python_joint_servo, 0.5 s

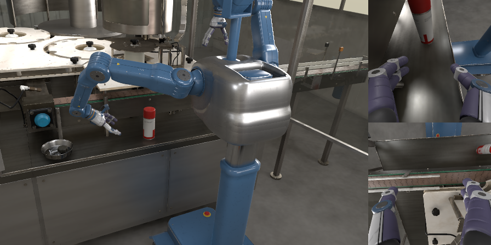R joints 161 0 80 0 -81 -90, 547 -225 492, 0 0 -100, 0 100 0, 126, tips 0 -75 146, 12 74 147, -12 74 147. L joints 123 64 81 6 -64 -61, 435 404 111, 7 -78 -62, -99 4 -16, 85, tips 0 52 145, 12 -51 146, -12 -51 147. Torso joints 745. Camera -998 793 905, 78 -43 -46, -45 -89 7
right.servo_j([2.818, 0.000, 1.392, 0.000, -1.409, -1.571])
right.gripper.move(0.126)
right.move_thumb(0.000, -0.075, 0.146)
right.move_index(0.012, 0.074, 0.147)
right.move_middle(-0.012, 0.074, 0.147)
left.servo_j([2.143, 1.124, 1.419, 0.106, -1.116, -1.069])
left.gripper.move(0.085)
left.move_thumb(0.000, 0.052, 0.145)
left.move_index(0.012, -0.051, 0.146)
left.move_middle(-0.012, -0.051, 0.147)
torso.move(0.745)

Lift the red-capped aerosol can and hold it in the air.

left.servo_j([2.003, 1.062, 1.644, 0.616, -1.082, -1.194])
left.gripper.move(0.086)
left.move_thumb(0.000, 0.051, 0.145)
left.move_middle(-0.012, -0.050, 0.147)
